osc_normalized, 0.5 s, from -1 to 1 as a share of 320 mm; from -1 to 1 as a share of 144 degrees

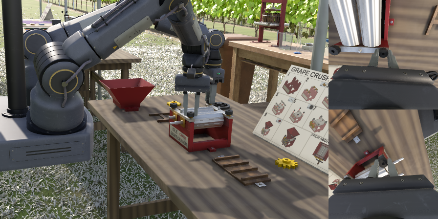R 508 -69 136, 0 -1 -100, -90 44 0, 23. L 657 68 136, 0 0 -100, 5 100 0, 23. Base. Camera -107 -1262 519, 38 88 -27, 92 -39 4

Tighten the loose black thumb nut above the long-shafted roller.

[0.000, 0.000, 0.000, -0.001, 0.002, 0.116, 0.41, 0.000, 0.000, 0.003, 0.002, 0.002, 0.117, 0.31, 0.000, 0.000, 0.000]
